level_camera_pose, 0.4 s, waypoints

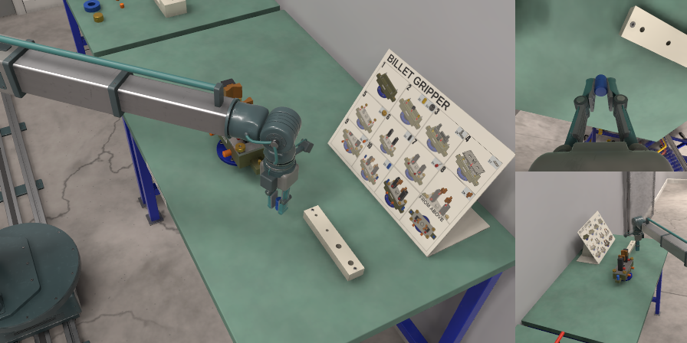R 50 946 790, 0 100 0, 77 0 -63, 16. Base. Camera 1027, 0 73 69, 100 0 0
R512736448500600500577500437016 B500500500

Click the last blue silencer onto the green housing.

R505730474500600500599500515000 B500501500
